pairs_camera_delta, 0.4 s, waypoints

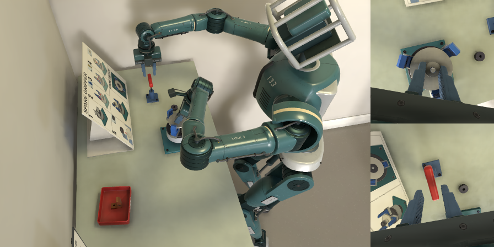R -157 -222 1460, 0 63 77, 98 -15 12, 32. L -25 -23 1324, -40 49 77, 25 -75 61, 23. Base. Camera 2006, -1 -64 -77

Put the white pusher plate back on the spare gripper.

R: position x=+0 y=+1 z=+1 rotation rx=-0.1 ry=+0.1 rz=+0.0 | L: position x=+0 y=+3 z=+4 rotation rx=+0.0 ry=+0.0 rz=+0.1 grip=-9 | base forward=+0 left=+0 turn_left=+0.0
